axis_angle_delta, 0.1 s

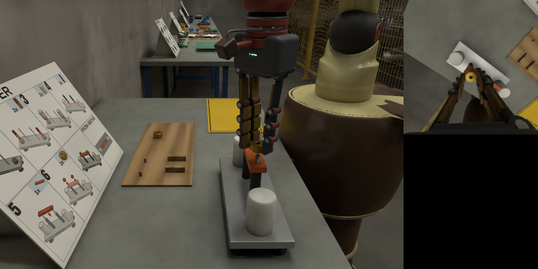R 473 273 184, -2 0 -100, 34 -94 0, 28. Camera 731 699 410, -30 -86 -41, -94 33 0

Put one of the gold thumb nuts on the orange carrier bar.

position: 0.0 0.1 -0.2; rotation: -0.90 0.34 -0.26 0.1; gripper: 1.8
